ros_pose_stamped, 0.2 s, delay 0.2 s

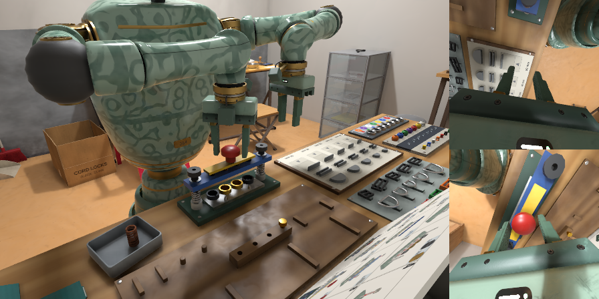R 410 -18 925, -1 0 -100, 78 62 -1, 54. L 395 200 945, 1 0 -100, -100 3 -1, 38. Base. Camera 857 -382 1199, -71 55 -43, 62 78 -2
right_pose: {position: {x: 0.4097, y: -0.0180, z: 0.9254}, orientation: {x: -0.436, y: -0.900, z: 0.001, w: 0.004}}
right_gripper: {position: 0.0543}
left_pose: {position: {x: 0.3946, y: 0.1996, z: 0.9449}, orientation: {x: -0.696, y: 0.718, z: -0.003, w: 0.003}}
left_gripper: {position: 0.0380}
base: {forward: 0.0000, left: 0.0000, turn_left: 0.000}

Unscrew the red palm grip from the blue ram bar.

right_pose: {position: {x: 0.4093, y: -0.0173, z: 0.9256}, orientation: {x: -0.750, y: -0.662, z: 0.004, w: 0.004}}
right_gripper: {position: 0.0143}
left_pose: {position: {x: 0.3946, y: 0.1997, z: 0.9449}, orientation: {x: -0.696, y: 0.718, z: -0.003, w: 0.003}}
base: {forward: 0.0000, left: 0.0001, turn_left: 0.000}
